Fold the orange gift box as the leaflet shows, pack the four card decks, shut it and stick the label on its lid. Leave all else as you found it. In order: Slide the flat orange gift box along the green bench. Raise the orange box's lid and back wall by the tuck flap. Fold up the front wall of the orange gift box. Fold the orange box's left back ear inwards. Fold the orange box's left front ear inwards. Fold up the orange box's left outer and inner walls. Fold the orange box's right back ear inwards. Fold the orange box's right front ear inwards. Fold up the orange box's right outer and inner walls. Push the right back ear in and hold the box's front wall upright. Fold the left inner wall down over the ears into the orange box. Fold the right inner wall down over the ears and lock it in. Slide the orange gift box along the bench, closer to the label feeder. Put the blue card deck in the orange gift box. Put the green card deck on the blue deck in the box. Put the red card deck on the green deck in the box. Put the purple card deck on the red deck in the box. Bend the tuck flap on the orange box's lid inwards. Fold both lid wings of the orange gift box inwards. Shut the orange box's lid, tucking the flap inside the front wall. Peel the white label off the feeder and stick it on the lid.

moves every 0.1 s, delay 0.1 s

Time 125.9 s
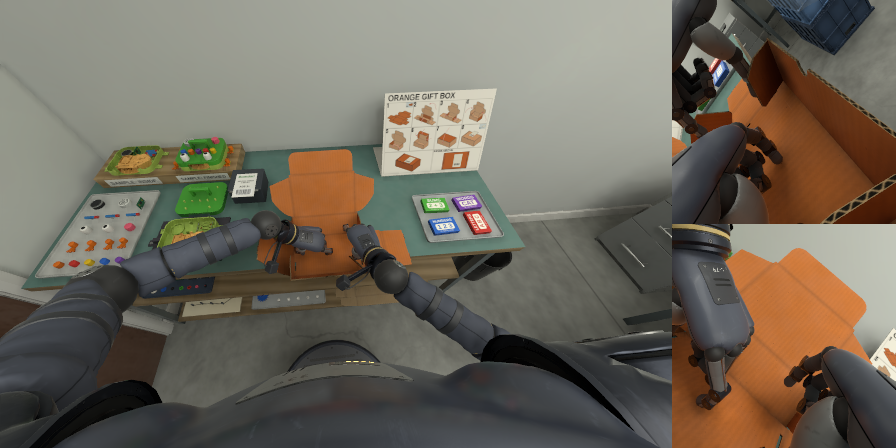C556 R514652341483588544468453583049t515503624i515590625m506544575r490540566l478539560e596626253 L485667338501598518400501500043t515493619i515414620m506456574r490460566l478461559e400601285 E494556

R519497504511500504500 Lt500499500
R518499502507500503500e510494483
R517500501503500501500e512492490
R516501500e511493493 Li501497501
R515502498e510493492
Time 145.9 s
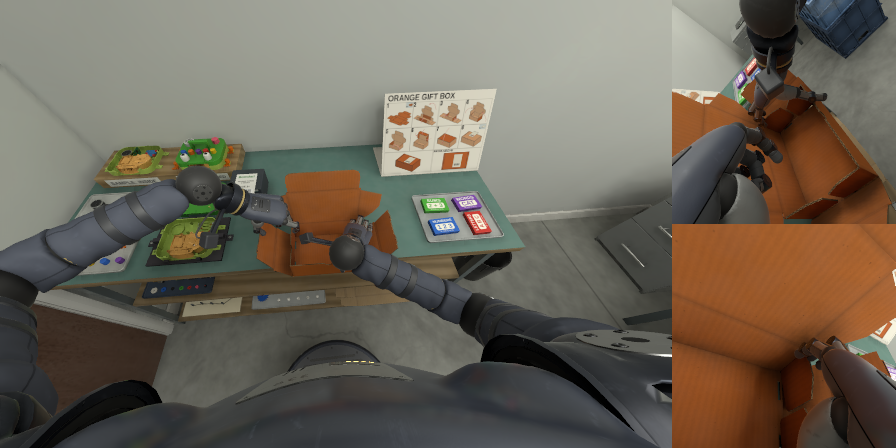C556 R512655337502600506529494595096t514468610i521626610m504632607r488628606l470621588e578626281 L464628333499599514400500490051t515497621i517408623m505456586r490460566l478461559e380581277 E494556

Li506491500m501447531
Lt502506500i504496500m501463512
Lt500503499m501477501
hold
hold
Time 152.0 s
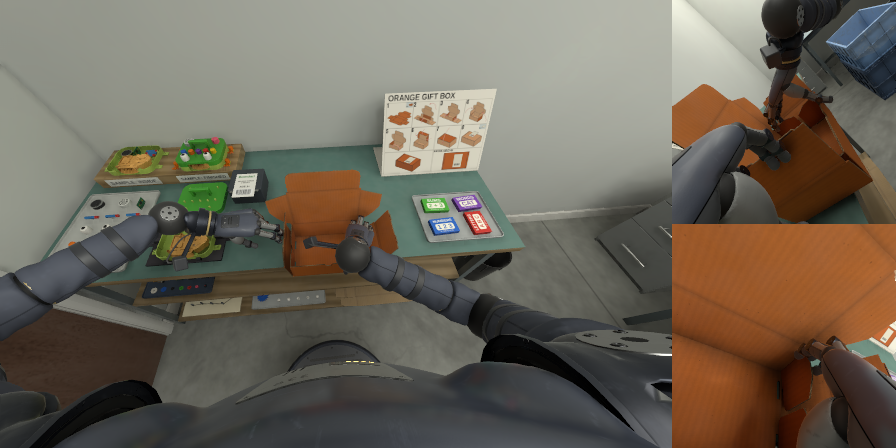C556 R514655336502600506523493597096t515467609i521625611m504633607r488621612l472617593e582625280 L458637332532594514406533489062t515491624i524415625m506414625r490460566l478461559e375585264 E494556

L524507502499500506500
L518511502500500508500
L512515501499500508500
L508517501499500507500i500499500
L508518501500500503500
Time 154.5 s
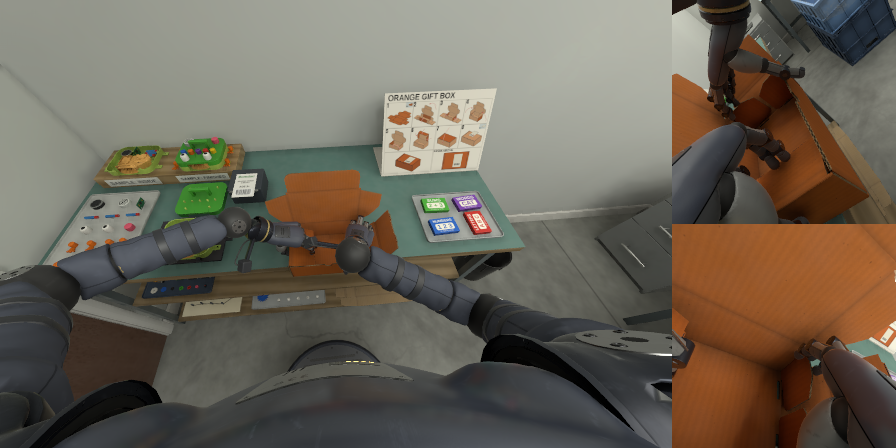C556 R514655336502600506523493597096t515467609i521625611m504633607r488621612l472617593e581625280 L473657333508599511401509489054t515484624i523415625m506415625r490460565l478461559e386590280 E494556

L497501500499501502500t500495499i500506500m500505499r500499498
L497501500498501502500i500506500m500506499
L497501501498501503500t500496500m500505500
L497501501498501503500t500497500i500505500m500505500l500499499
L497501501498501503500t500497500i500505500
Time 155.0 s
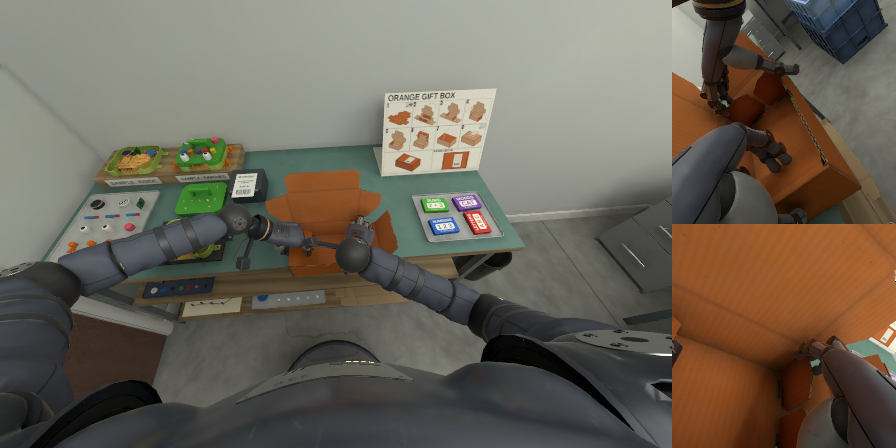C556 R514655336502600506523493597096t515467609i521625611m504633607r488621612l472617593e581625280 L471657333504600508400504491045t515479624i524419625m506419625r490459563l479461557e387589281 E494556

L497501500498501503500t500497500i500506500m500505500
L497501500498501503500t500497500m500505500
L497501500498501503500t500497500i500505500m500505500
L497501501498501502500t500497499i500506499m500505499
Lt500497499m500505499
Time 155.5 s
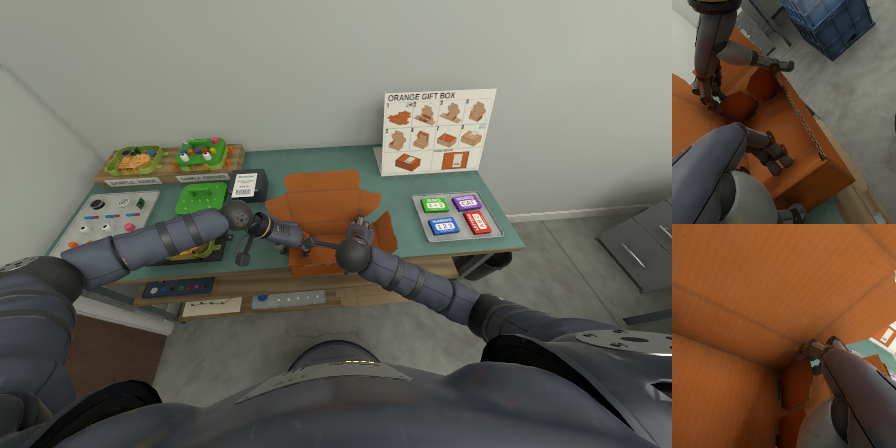C556 R514655336502600506523493597096t515467609i521625611m504633607r488621612l472617593e581625280 L470657333499600505400499493036t515474624i524423626m506423625r490459563l479460557e388588283 E494556

L499500500i500506499m500505499
hold
R500500500500500500500 L500500500t500499500
Lm500504499
Lt500498500m500503500
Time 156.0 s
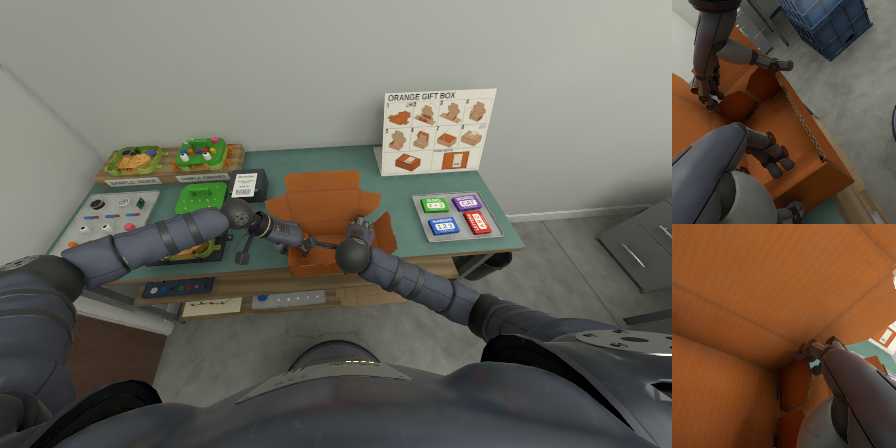C556 R514655336502600507523493597096t515467609i521625611m504630609r488621612l472617593e581625280 L470657333499600504400499493032t515473623i524426625m506426625r490459563l479460557e388588283 E494556

Lt500497500
Li499503500
Ri500502498r500507494l498507493 Lt500496499m500503499
R501503500498500500500 L499501500i500503500
R501505499497500501500 L499502500500500501500i500504500m500504499
R501506498497500501500 L498502500499500502500t501495499r500500499
L498502500498501503500
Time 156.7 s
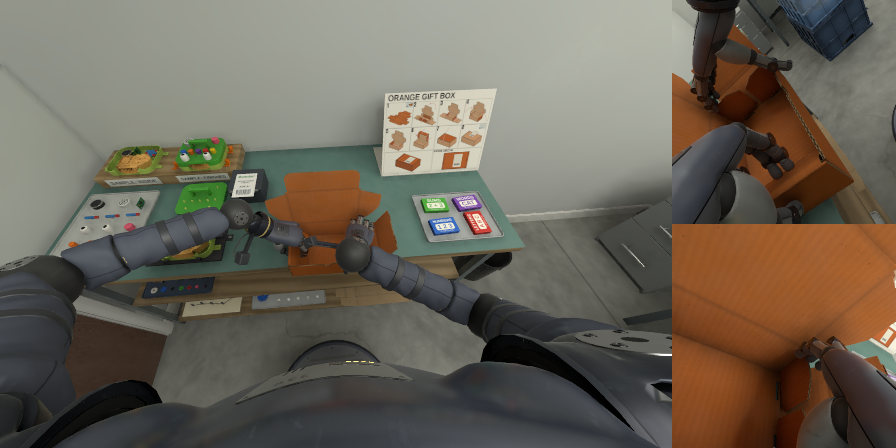C556 R514655336501600506523494597096t515467609i521627610m504631607r488628607l470622587e582626280 L470657333498600504400498493029t515471623i524427625m506428625r490459563l479460557e388588284 E494556

Rt500499499 L498502501498501503500i500504499
Rm500495504 L498501501498500503500i500505499m500504500l500500499
Ri500501500m499494505 L498500501499500503500t500497500
L499500501i499505499
Rm499493505 Lt500497500i499505499m500504499
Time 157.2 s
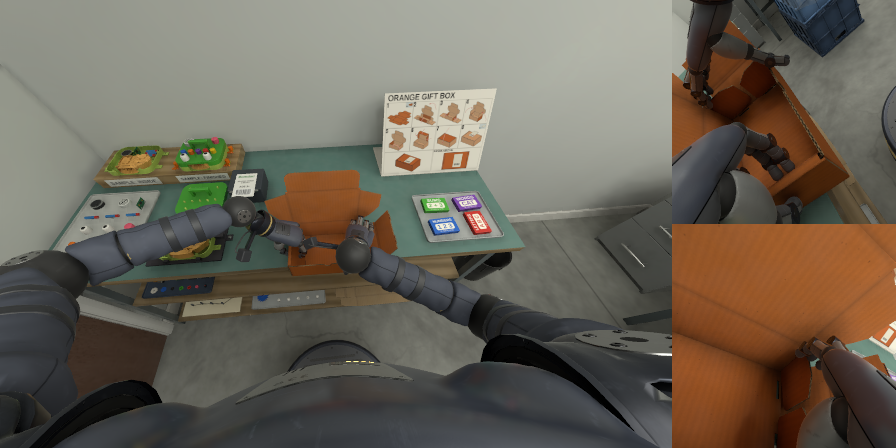C556 R514655336501600507522493597096t515466608i521628609m504632608r488628606l470622587e582626280 L468658333493600502400493494024t515468623i524429625m506429625r490459562l479460556e389587285 E494556

Rm499492505 Li499505499m500505498
Rm499491506 Lt501495499i500506499
Lt501494498i500506499m500505498r500500499
Rm499490506 Lt501493498i500506499m500505499
Rm499490506 Lt501492498i499506499m500505499
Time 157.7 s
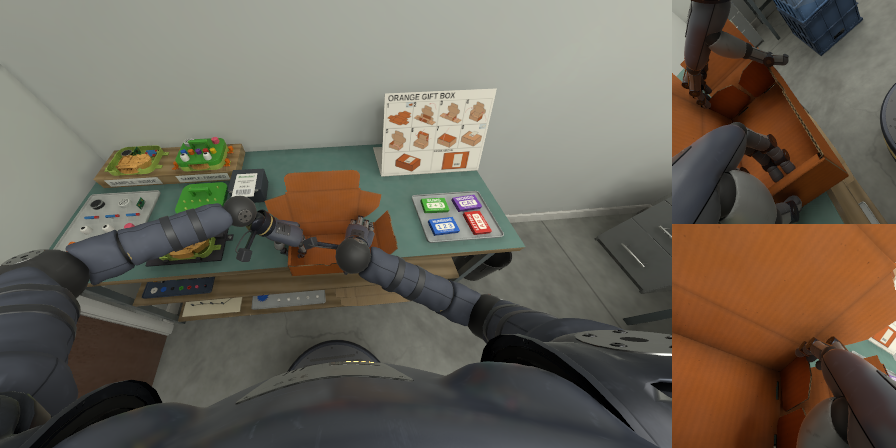C556 R514655336501600507522493597096t515466608i521628609m504631609r488628606l470622587e582626280 L468658333493600502400493494020t515467623i524431625m506432624r490459561l478460556e389587285 E494556

Rm500489506 Lt501492498i499507499m500505499l500500499
Lt501490497i499507499m500505499r500499499
R502506499m500488506 Lt501489497i499507499m500506499
Lt501487496i499508498m499506498
Rm499488506 Lt501485495i499509498m499507498r500500499l501500499
Rm499487506 Lt502484494i499509497m499508497
Lt502483494i499510497r500500499l500499499
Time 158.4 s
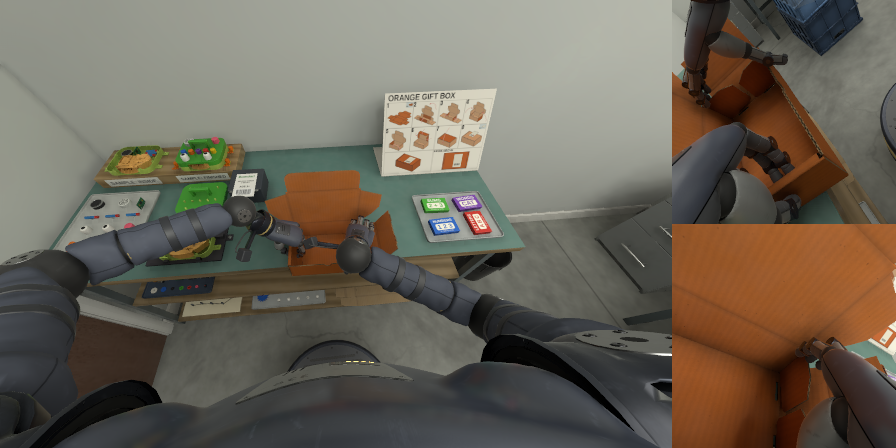C556 R514655336501600507522493597096t515466608i521628609m504630609r488628606l470622587e582625280 L468658333493600502400493494016t515465623i523434625m506434625r490458560l479460554e389587285 E494556

Lt502482493i499510497m500509497r500500499
Rm500487506 Lt502480493i499510497l500499499
hold
Rm500489506 Lt502478491i499512496m500510496r499499499
hold
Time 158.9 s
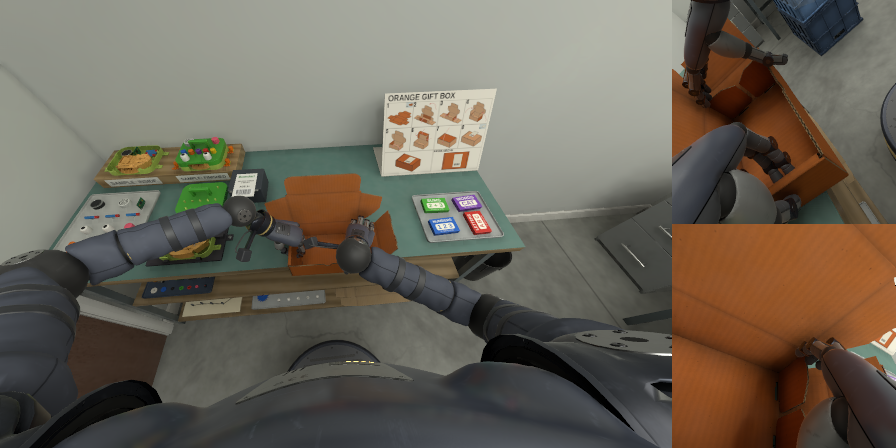C556 R514655336501600507522492597096t515466608i521628609m504627610r488628606l470622587e582625280 L468658333493600502400493494015t515465623i523435625m506435625r490458559l478459553e389587285 E494556

Lt503476490i498513496m499511496r500499499l500500499
hold
Lt503474489i498513496m499512495r500500499
Rm500491505
Rm500492505 Lt504472487i499514495m500512495r500500498l500499499
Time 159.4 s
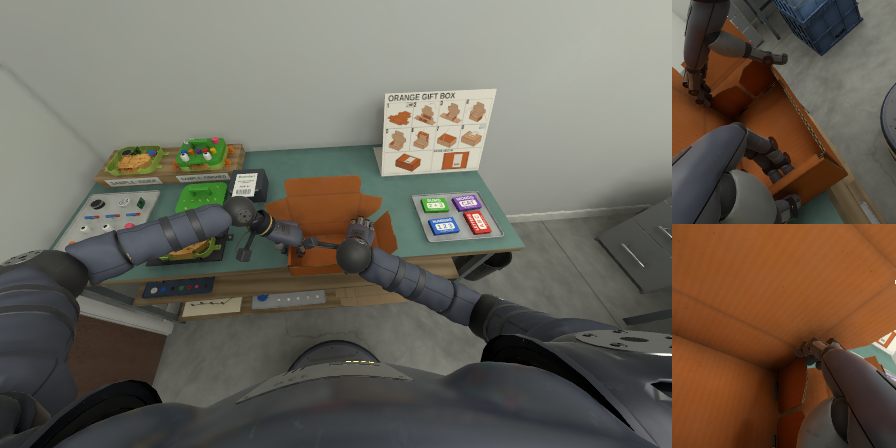C556 R514654336501600508522492597096t515466608i521628609m504626611r488628606l470622587e582625280 L468658333493600502400493494014t515465623i523436625m505435625r490458557l478459552e389587285 E494556

hold
Rt500500501
Rm500493505
hold
L501501501
Rt500500499m500493504 L501501501499500498500
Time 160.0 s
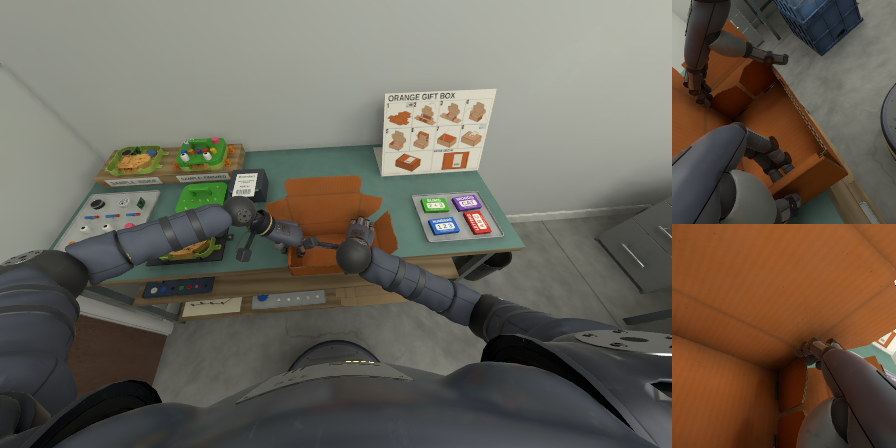C556 R514654336502600508523492597096t515466609i521628609m504627611r488628606l470622587e582626280 L468658333493600502400493494014t516465623i524436625m506436625r490457556l478458551e389587286 E494556

L500501501500500492500
Rm500493504 L498501501501500487500
L497502501501500484500
Rm501493504 L498502501501500484500t502475488
Rt501500501 L499502501501500484500
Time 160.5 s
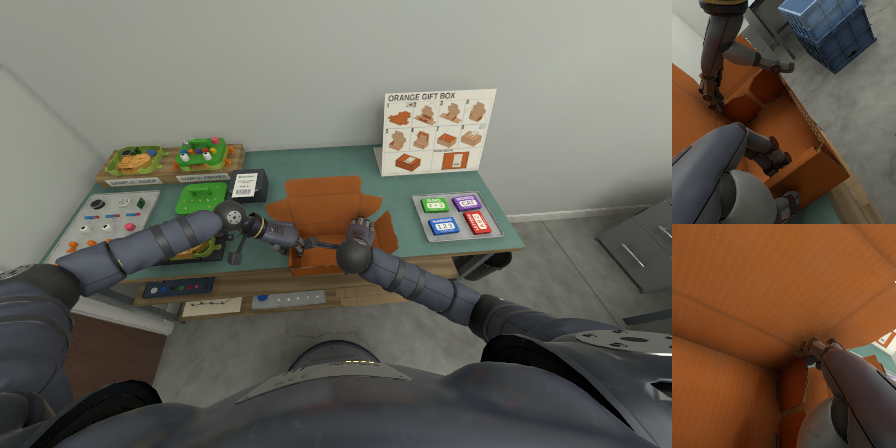C556 R514654336502600508523492597096t514466608i521628609m503628611r488628606l470622587e582625280 L468658333510599503401510494011t516462622i524436625m506436624r490457556l478458551e386590280 E494556

Rm501493504 L499502502502500484500t502479490i497514495m500512495
Rm502493504 L499501502502499486500
Rm502492504 L499501501501499488500t502481492i498513496m499511496
Rt501501500 L499501501500500490500
L500501501500500493500
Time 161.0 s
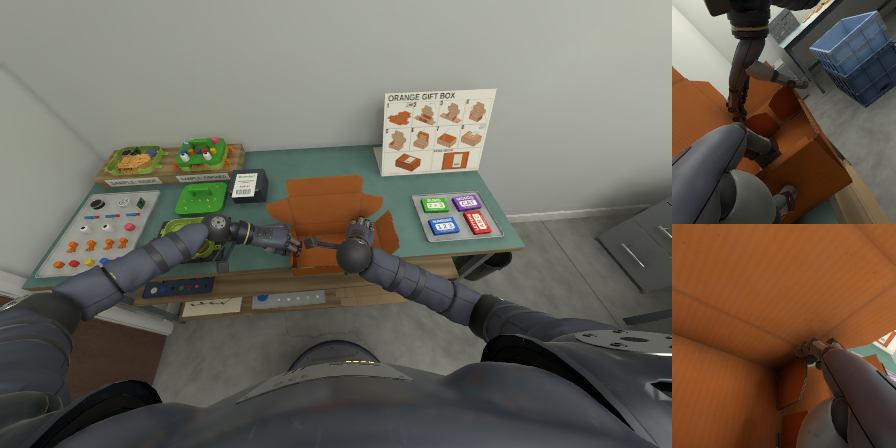C556 R514655336501600507523493597096t515466609i521628609m504629610r488628606l470622587e582625280 L468658333537593506408538494003t515457620i523439625m506439625r490457556l478458551e386599270 E494556

Rm502492504 L501500502500500496500m500512494
hold
hold
Rt499500501m501491504
Lt502483493r500499500
L503500500499500505500t502488496i498510496m499510495
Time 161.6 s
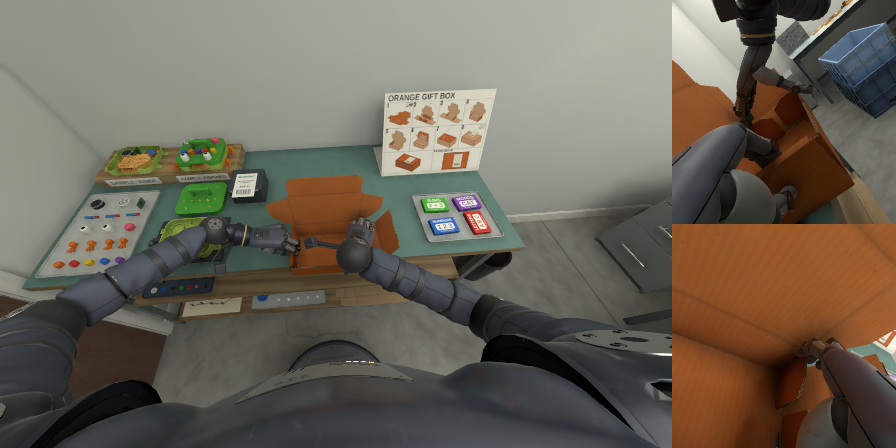C556 R514655336501600507523493597096t515466609i521628609m504629610r488628606l470622587e582625280 L468658333541591506409542494004t515457621i524439625m507439625r490457556l478458551e386600269 E494556

L504499500499500513500t501491497i498509497m499508496e496484514
Rt500501500 L505500501498501517500t501494498i499508497m499506496e497479520
L505502501498500517500t501495499i499506498m500505497e501482521
L505505501498500517500t500495499i499505498m500504498
Rt500500499m501490505 L504507501498500517500t500495499i499504499m500502499
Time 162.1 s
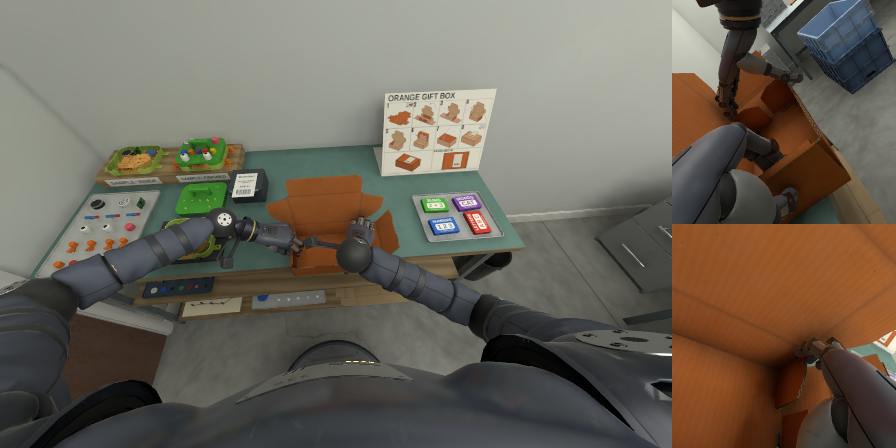C556 R514655336501600507523493597096t515466609i521628609m504629609r488628606l470622587e582625280 L468658333517598503402517494005t515460622i523440624m506440624r490457556l478458551e386591279 E494556

L503509501499500514500t500495498i500502499
L502511500499500510500t501493498m500501500
L501512500t500493498m500500501
Rt500501501 L500513500i500501500
L499514499498500501500t501492497m500501499
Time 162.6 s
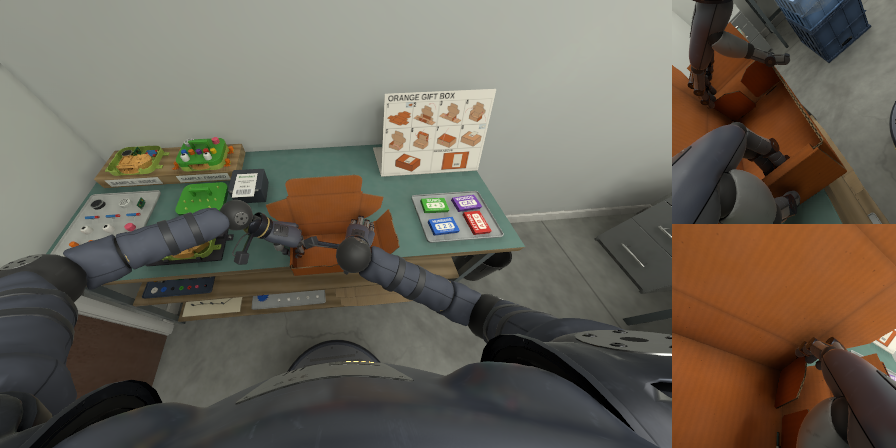C556 R514655337501600507523493597096t515466607i521628609m505629609r488628606l470622587e582626281 L469660334499600503400500494007t516463623i523441623m506441624r490456554l478458551e388588284 E494556

Rm500489506 L498515499m500501499
hold
hold
Rm500489505 L498514499497500501500
Lt500492498
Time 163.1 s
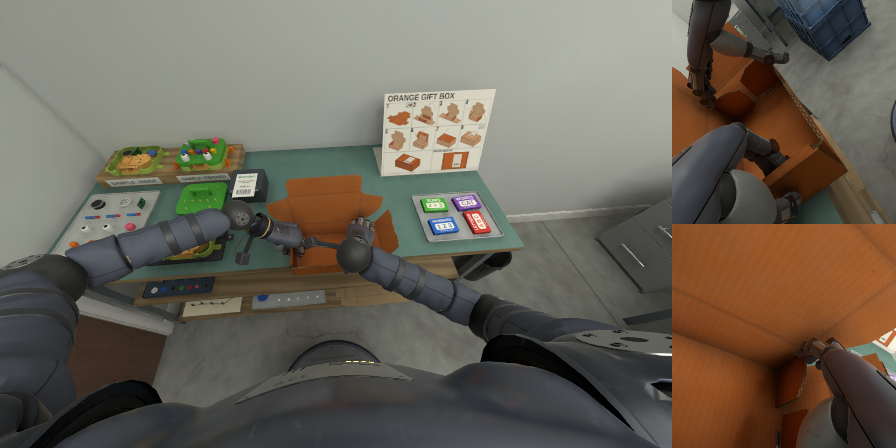C556 R514655337501600507523493597096t515466608i521628609m504629610r488628606l470622587e582626281 L469660334499600504400499494007t516463623i523441624m506441623r490457554l478458551e388588285 E494556

hold
Rt499500500 L498515499
L498516499
Rm500489505 L498517499
L498518499
hold
Rt501500500m500490505 L497518498
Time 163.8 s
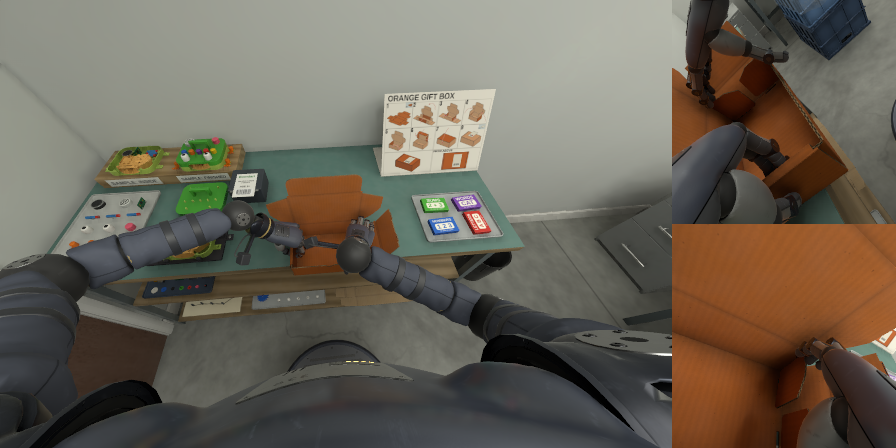C556 R514655337501600507523493597096t515466608i521628609m504628610r488628606l470622587e582626281 L469660335498600505400499494008t516464623i523442624m506441623r490457553l478458551e389589285 E494556

hold
hold
L497519498
L497520498
L497521498
L497522498
Lr499500503
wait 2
Rm499490505 L496521498
R499502504499500500500 L499502503499500500500
hold
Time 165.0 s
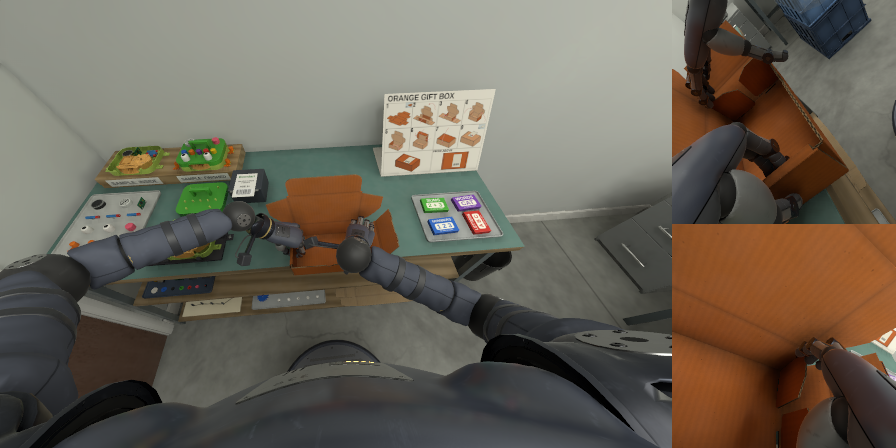C556 R514654337502600508522492597096t515466608i521628609m503626611r488628606l470622587e582625281 L469660334497600507400498495007t517464623i523441624m506441623r490457554l478458551e388588285 E494556

Lt500490497i499502500m500502500
Rm501494503 L501503500
Rm502496503 Lt500489497
R501504499m502497502 L501504500i500503499
R501506498497500501500 L500511498497499499500
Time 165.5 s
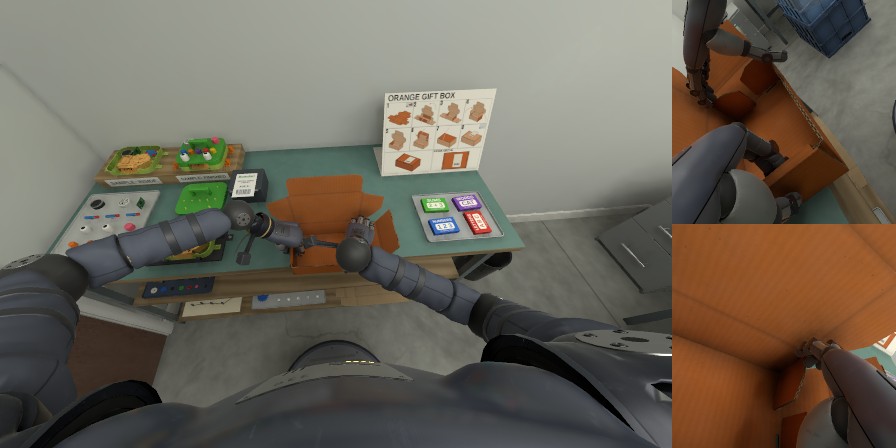C556 R514654337502600508523492597096t515466608i521628609m503624612r488628606l470622587e582625281 L469660335498600506400498494007t517464624i523442624m506442623r490457554l478458551e389588284 E494556

R501509497495500501500m501498501 L499522496495499499500
R501510498m501497501 L498525495494499500500t500488496
Lm500501500
hold
hold
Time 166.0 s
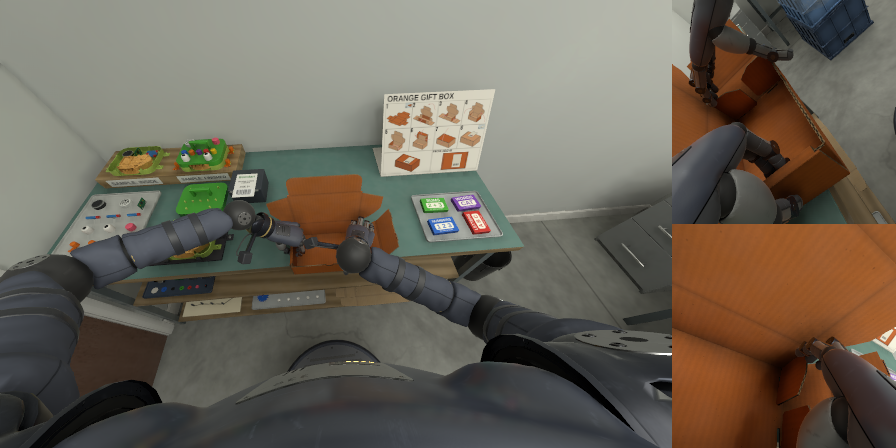C556 R514655337501600506523493597096t515466608i521628609m504629609r488628606l470622587e581626281 L469661336499600505400499493007t516466624i523444623m506444623r490457553l478458551e389590286 E494556

hold
Rm500493505 L496515495
L496507495t500488496i500499500m500499500
Rm500492505 L497503495495500501500t500490497m500499500
Rm501493505 L498500496t500492498i500499500m500499500
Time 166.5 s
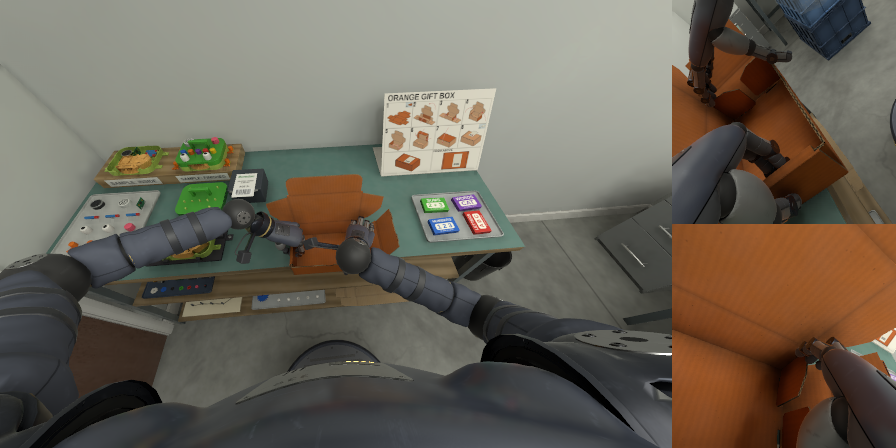C556 R514655336501600507523493597096t515466608i521628609m504628609r488628606l470622587e582626280 L469660334497600503400497494007t515464624i523442624m506442624r490457554l478458551e389589285 E494556

Rm501493505 L499498497498499502500t501495499i500501500
L500497499498499504500m500501500r500500502l501501500
Rm500493506 L500498501l501501501
Lt500497499r500501502
Rm500492506 L499500501i500504499m500503499
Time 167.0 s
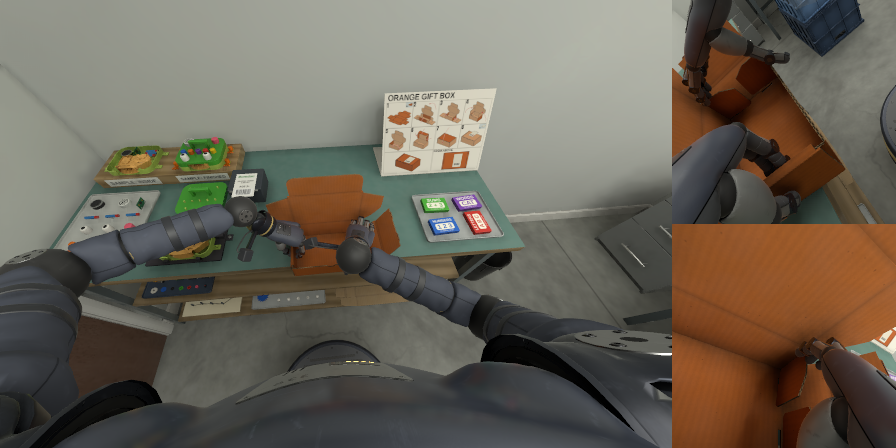C556 R514655336501600507523493597096t515466608i521628609m504629610r488628606l470622587e582626280 L469658333493600500400493493007t516462624i523440625m506440625r490457557l478459552e389588286 E494556

Rt500500501
L499501501500500500500t501495499i499506499m500504498r500500501l501500501
Lt502486495i498511496m499509495r500500502
Lt503476490i497516494m499514493r500500501
Rt500500499m501492504 Lt503474488i497517493m499515493r500500499l500500499
Li497517493m499515493
Lt503474488r500499498
